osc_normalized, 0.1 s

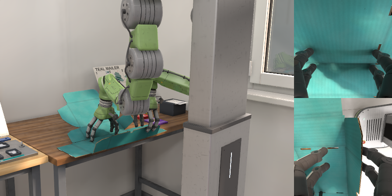R 328 -102 857, 7 10 -99, -99 10 -6, 59, tips 18 -38 146, 18 37 146, -18 39 147, -18 -37 146. L 465 41 819, 21 -4 -98, 10 99 -2, 117, tips 18 66 147, 18 -67 147, -18 -66 147, -18 66 147. Base. Camera -719 1044 1324, 66 -73 -21, -74 -67 2

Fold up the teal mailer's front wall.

[-0.009, -0.093, -0.027, 0.029, -0.003, 0.010, 0.05, 0.000, 0.000, 0.000, 0.000, 0.000, 0.000, 0.000, 0.000, 0.000, 0.000, 0.000, 0.000, 0.000, 0.000, 0.000, 0.000, 0.000, 0.000, -0.62, 0.000, 0.000, 0.000, 0.000, 0.000, 0.000, 0.000, 0.000, 0.000, 0.000, 0.000, 0.000, 0.000, 0.000, 0.000]
